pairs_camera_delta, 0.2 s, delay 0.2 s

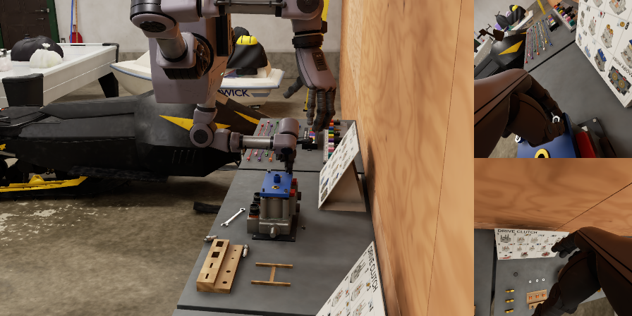R 152 -108 1198, -33 75 58, 62 63 -46, 96, tips 15 -12 123, 26 105 124, 5 106 125, -16 106 122, -40 102 103. L 208 46 2140, 2 94 33, 0 33 -94, 5, tips 16 -33 124, 21 -56 126, 5 -51 124, -12 -42 57, -27 -38 52. Base. Camera 1753, -2 -94 -33

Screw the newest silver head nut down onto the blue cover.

R: position x=+0 y=+0 z=+0 thumb thumb_x=+0 thumb_y=+0 thumb_z=+0 | L: position x=+0 y=+1 z=-1 rotation rx=+1.5 ry=+49.5 rz=+16.9 grip=-5 thumb thumb_x=+0 thumb_y=-12 thumb_z=-4 index index_x=-1 index_y=+11 index_z=-4 middle middle_x=+0 middle_y=+4 middle_z=-2 ring ring_x=+0 ring_y=+0 ring_z=+0 little little_x=+0 little_y=+0 little_z=+0 | base forward=+0 left=+0 turn_left=+0.0
